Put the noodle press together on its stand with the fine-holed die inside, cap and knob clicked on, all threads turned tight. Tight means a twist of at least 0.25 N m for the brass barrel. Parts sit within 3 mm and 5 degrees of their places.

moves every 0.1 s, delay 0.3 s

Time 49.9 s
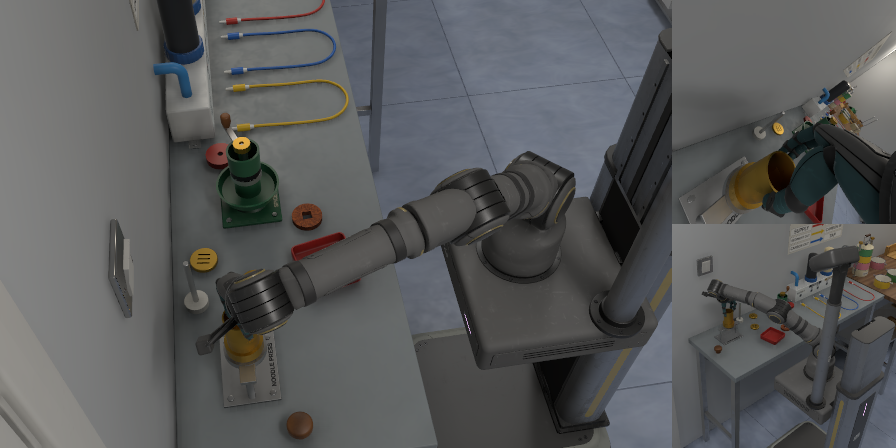C552 R462744396499600500460500592046t506508604i518567606m503567605e543703413

Rt505498501m500504500
R500500501500493500500i500502500m500503500
R500499500500479500500t503500501
R500499500500462500500t502500500
R500499500500449500500
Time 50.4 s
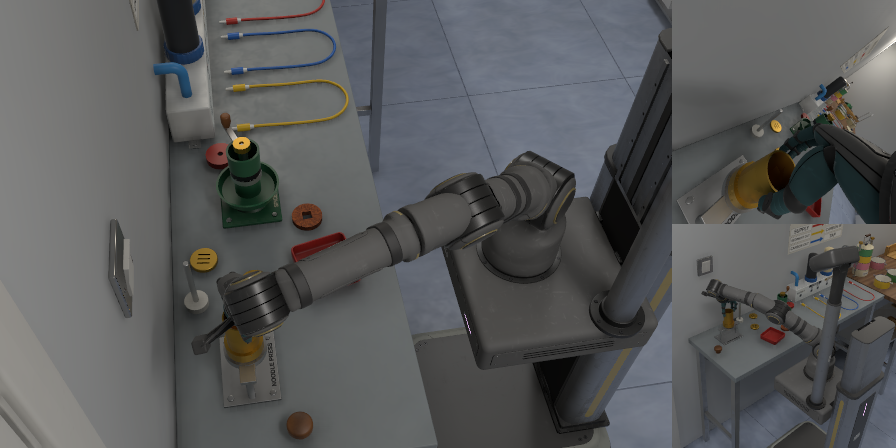C552 R462744396500600500464500593055t510505604i518573606m503572605e541705413

R500500500500442500500
R501500499500440500500
R501499499499444500500t500504500i500496500m500495500
R501499499499453500500t500510500i500490500m500489500
R500499499499467501500t500512500i500489500m500488500
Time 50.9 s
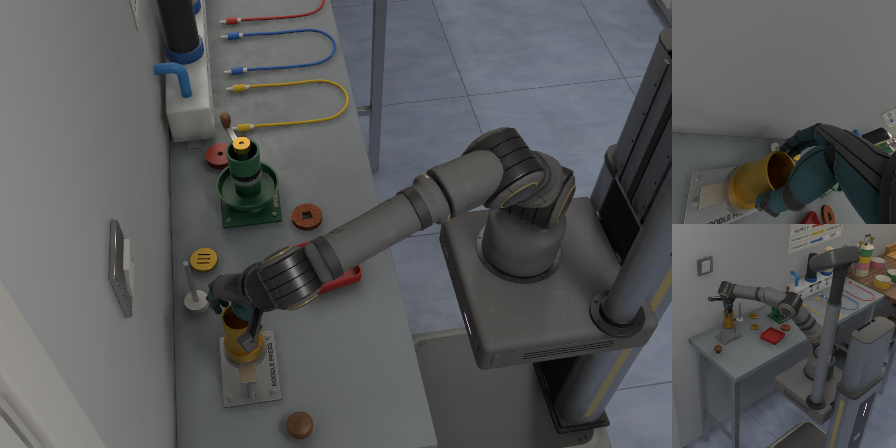C552 R462744396500600500423500563056t512505605i518573606m503574605e552691419

Rt500507500i500493500m500495500
R499499500500496500500t499504499i500497499m501499499
R499500501500506500500t499518497i499489498m501495498
R499500501500513500500t500530493i499482496m501490497
R499499501500517500500t501534491i499479495m500488497
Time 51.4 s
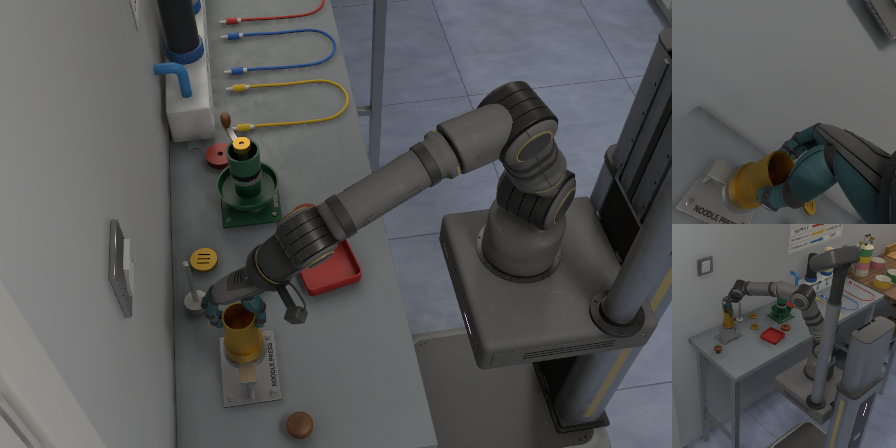C552 R462744395500600500400500506044t514510605i518566606m503566606e557683432

R499499502500519500500t502535489i499478494m500486496
R499499503500519500500t504535489
R499499503500516500500t507535489
R499499504500511500500
R500499504
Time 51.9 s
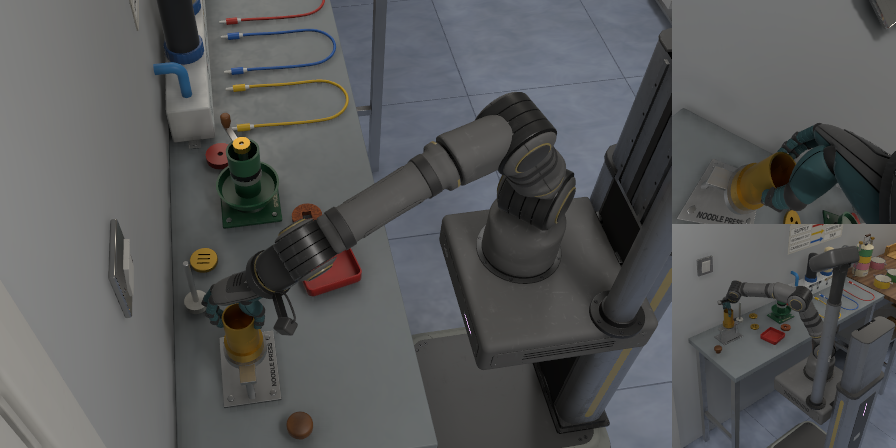C552 R462744394500600500403500525041t509511604i519564605m503566605e556684428

Rt512535489
hold
hold
Rt507521497i499488498m500492499
Rt500502500i500499500m500499500
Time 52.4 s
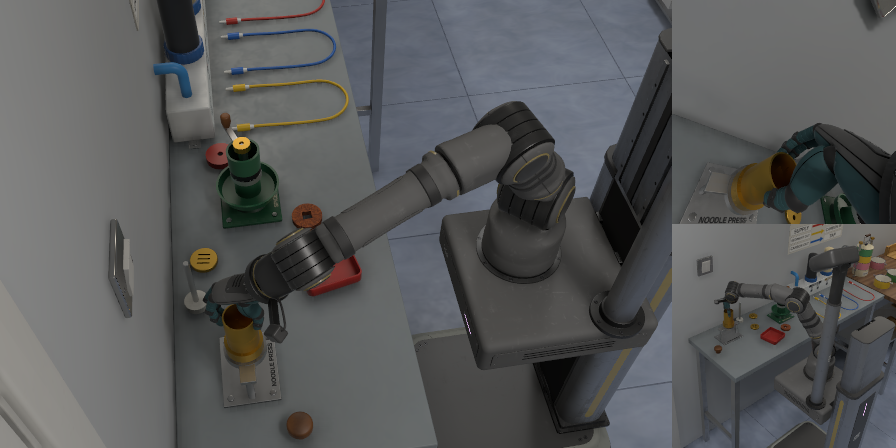C552 R462744394500600500406500535041t507511604i519563605m504566605e556686426

Rt499499500i500501500m500501500
Rt499499500i499501500m500501500
Rt500499500i499502500m500502500
Rt500499500i500502500m500503500
Rt502494500i500508500m500508500
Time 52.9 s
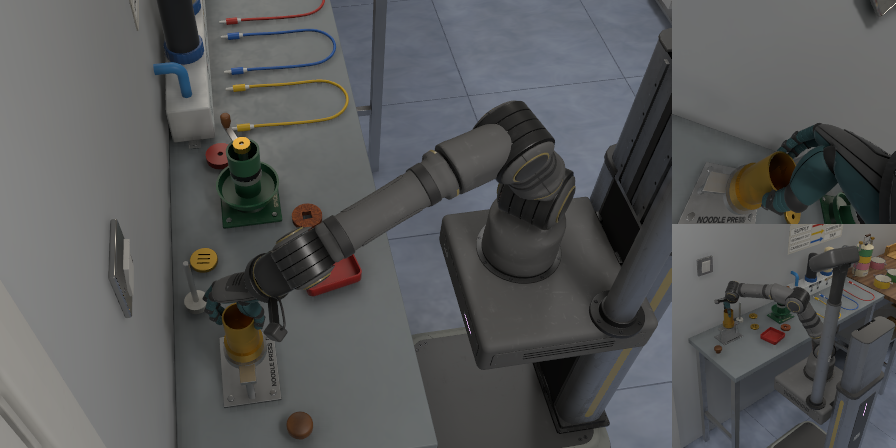C552 R462744395500600500407500536045t507508604i519565605m504567606e556686426

Rt504494500i499508500
Rt504497500i499505500m499503500
Rt503500500
Rt502502500
hold
hold
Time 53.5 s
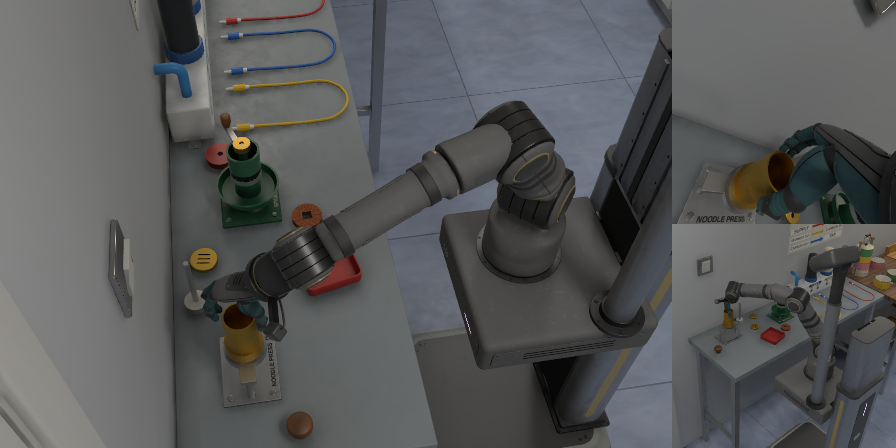C552 R462744395500600500407500536059t510503604i518573606m504575606e556686426

R499490502500502500500
R497480504499505501500t501504501i500498500m500497500
R492469511498511502500t501509501i500492500m500492500
R485465520497516503500t500512500i500489500m500488500
R475474532496520503500i500489500m500488500
R467488543496521504500t500509500i500495500m500494500
R461501550495521504500t500503500i500494500m500495500
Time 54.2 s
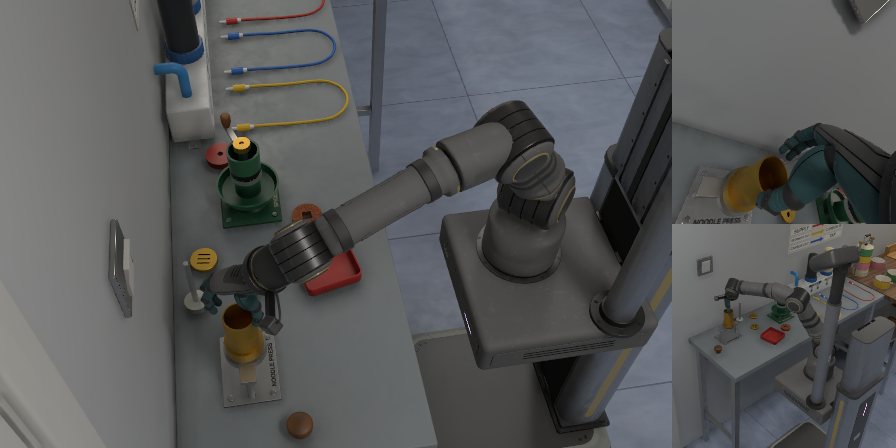C552 R461740396499600500408499539053t512506605i518572606m503573606e555686426

R460510552495520503500t500503500
R461516549495519503500t500503499i500496499m500497499
R465521544496517502500t501512497i499492498m500495498
R474526533497513502500t500501500i499500500m500499500
R483529523498508501500i500502501
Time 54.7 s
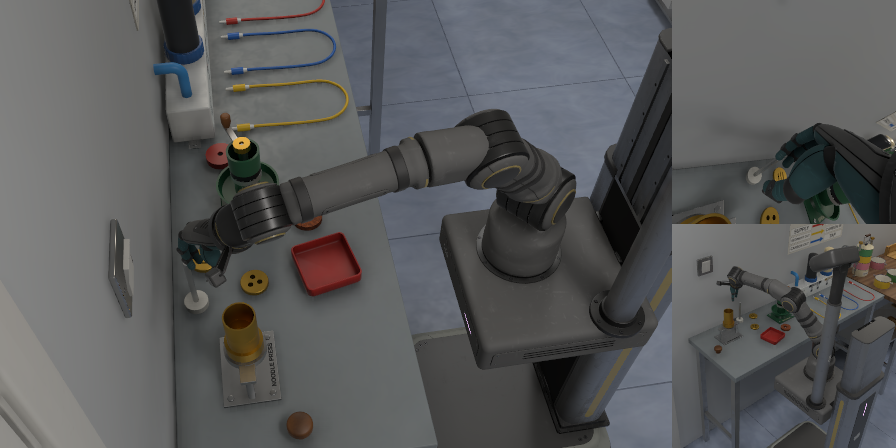C552 R448733413493600494424499565027t513519605i518558606m503559606e547690426

R492526512499504501500m500502501
R496519506
R499511502
R500506501
hold
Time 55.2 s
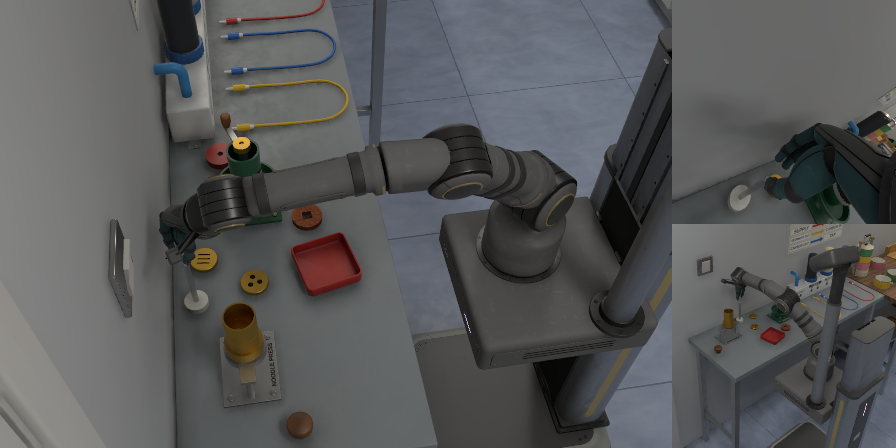C552 R438743425490599491437500577022t513522604i517557605m503557605e538696427

hold
hold
R501507500
R502516501
R502525501
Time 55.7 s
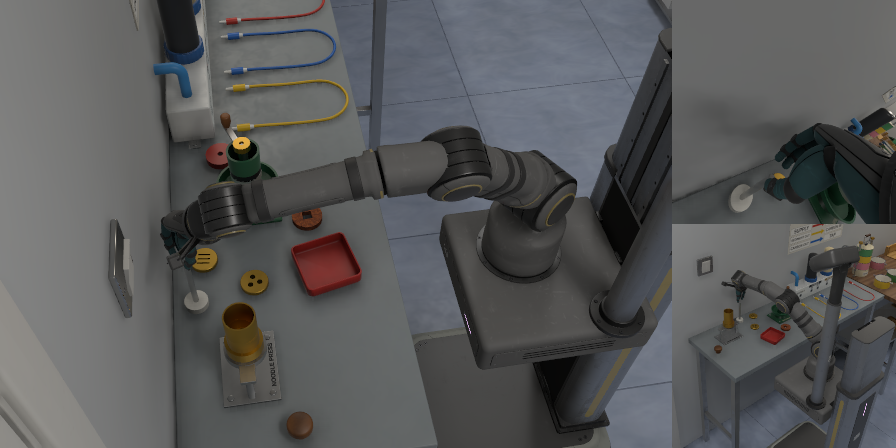C552 R438747426489599491437500578024t512521605i518557606m503558605e538696427

R501530501
R500527500
R500521500t500504500i500496500m500497500
R500514501t500503499i500497499m500499499
R500508501t501507499i500495499m500497499
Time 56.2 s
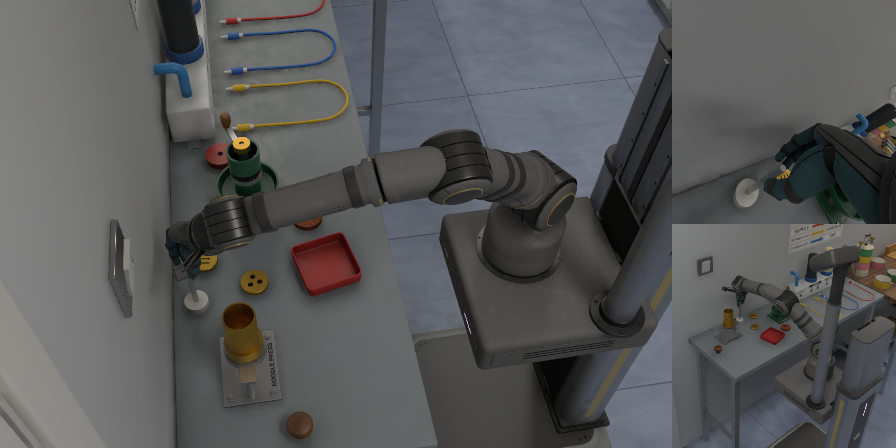C552 R438755426489599491437500578024t512521605i518557606m503558605e538697426

R500504501t500501500i500499500m500499500
Rt500503500i500497500m500498500
Rt500506499i500495499m500497500
Rt500503500i500497500m500496500
Rt500502500i500496500m500496500
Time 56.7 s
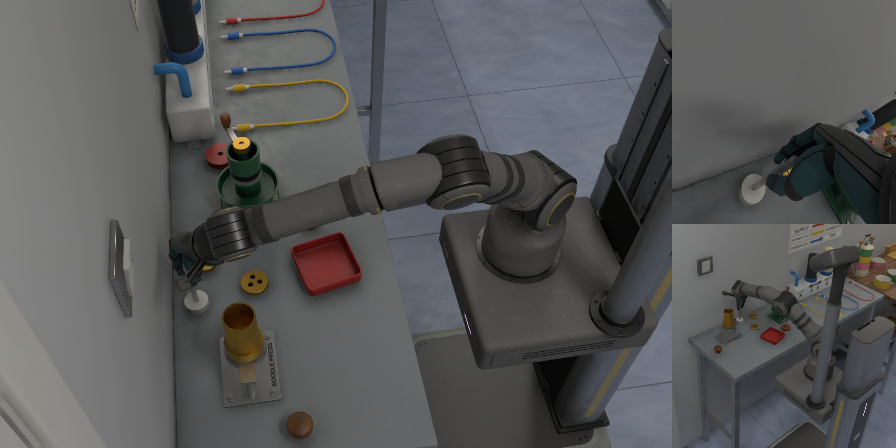C552 R438760426489599491437500578016t513526604i518553605m503555605e538698424

Rt500501501i500497501m500496500
Rt500502500m500496500
Rt500501500i500499500m500499500
Rt500505498i500496498m500498499
Rt500504499m500499500
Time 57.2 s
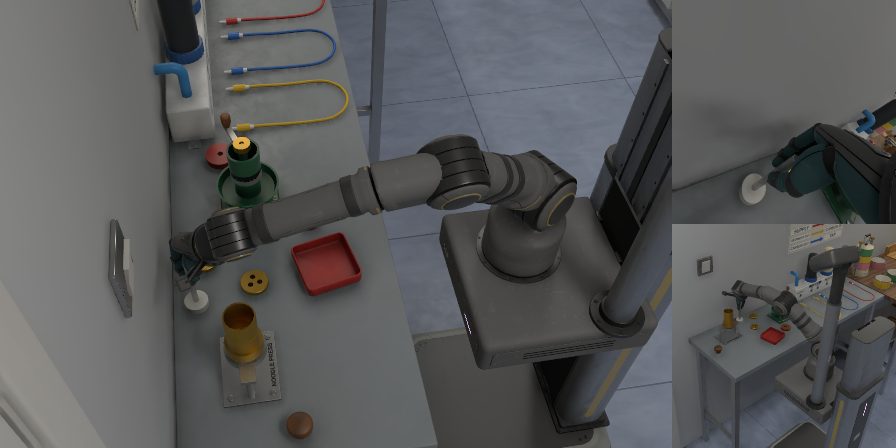C552 R438760426489599491437500578006t513530604i518548606m503549605e538698424

Rm500499500
Rt501504499
Rt501506498i499497499m500498499
hold
Rt501506498
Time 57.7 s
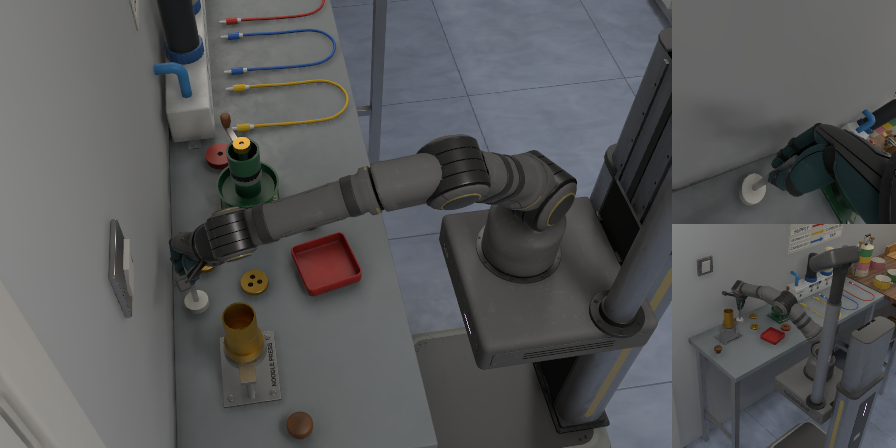C552 R438760426489599491437500578003t513531604i518546605m503548605e538698424

Ri500496499
R500494501
R500485501500498500500
R500470501500495500500t500506498m500497498
R500454501500492500500i499496498
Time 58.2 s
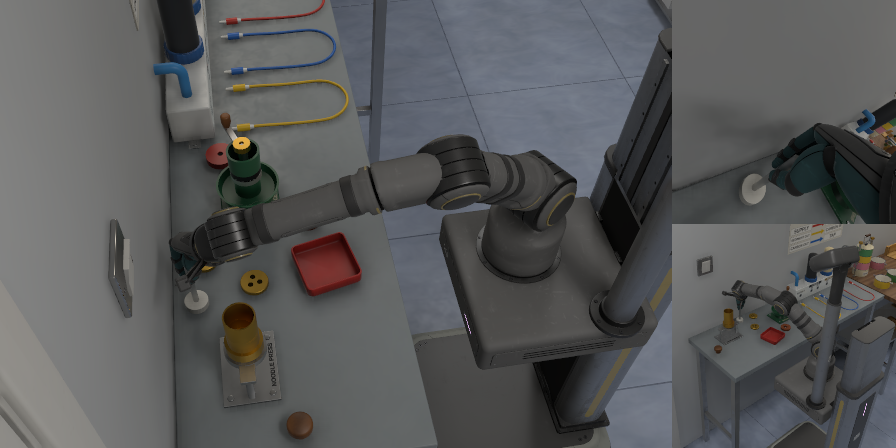C552 R438760426489599491437500578002t513532604i518546605m503548605e538698424

R501441499500490500500t501507498
R503434497500488500500t501508497i499496498m501497499
R508434490500487500500
R515438481500485500500
R524445470500484500500t501507498i500495499
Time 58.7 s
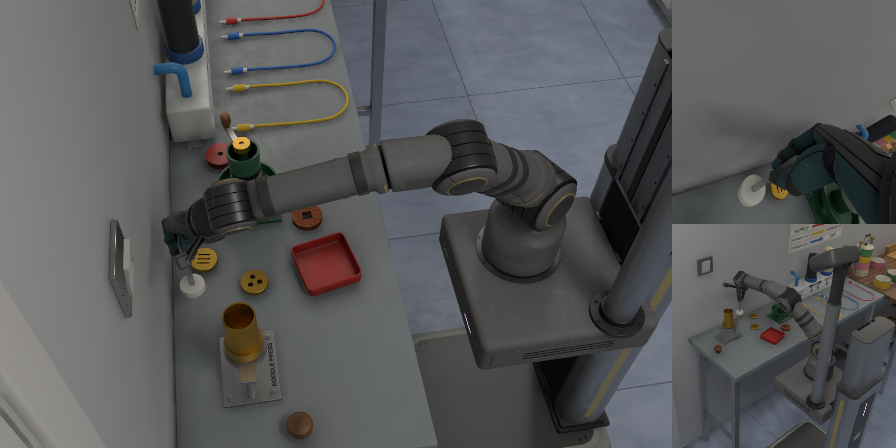C552 R438745426490599491431500572001t513532604i517545604m503547604e540694428

R531453462500483500500
R535461457500483500500
R537466455500483499500
R536472455500484499500t501508497m500495498
R534479458499485500500
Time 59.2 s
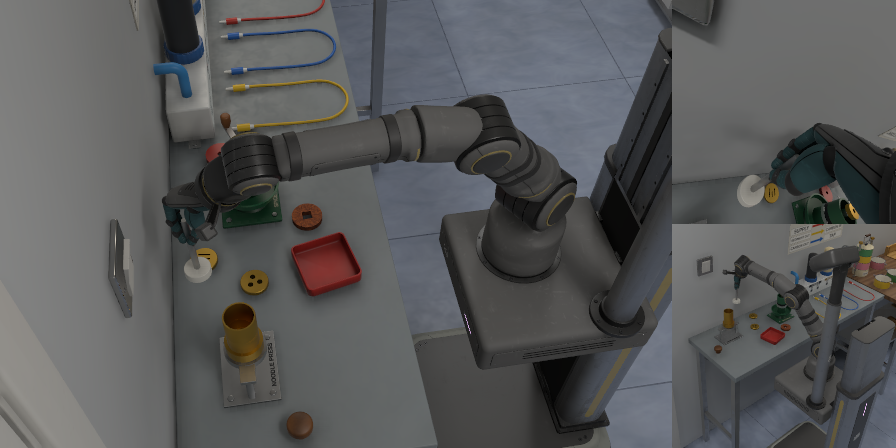C552 R447721415492599489416500555001t513533604i518545605m504548605e547688431

R527493466499488500500
R519507477499491500500
R510515488
R504515495
R501510499
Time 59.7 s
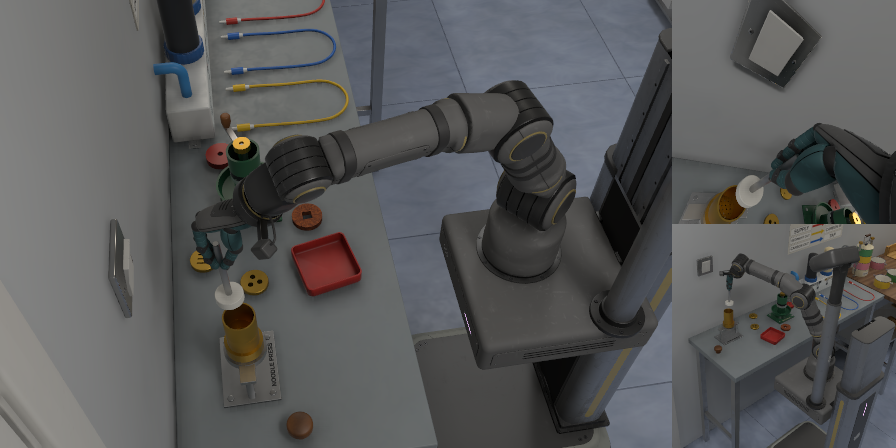C552 R459712399494599487407499537001t513533604i518545605m503547605e556683432

R500506500
hold
hold
hold
R499501500502500500500
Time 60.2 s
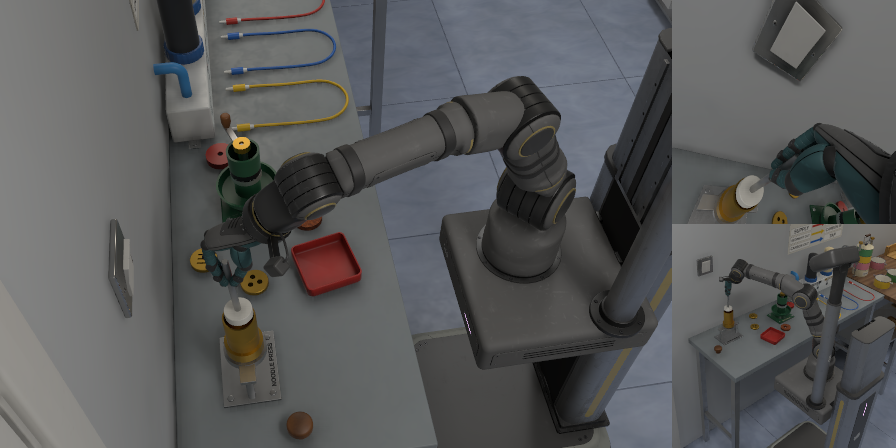C552 R462717395495599487406500533001t513533603i518545605m503547605e558682433

R498503499504500499500
R498506499505500499500
R498508499504500499500
R499509500
R499509501
